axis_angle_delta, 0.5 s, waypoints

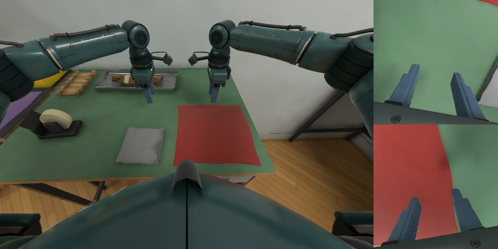R 540 -103 893, -4 -1 -100, 100 1 -4, 44. L 537 144 893, -2 -1 -100, -100 0 2, 45. Base. Head 0 50. Camera 106 0 1228, 64 0 -77, 0 -100 0

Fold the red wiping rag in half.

right position: 0.0 0.0 0.0; rotation: -0.13 -0.42 -0.90 0.1
left position: 0.0 0.0 0.0
base: -0.4 -7.2 -0.3
head: 0.1 0.0
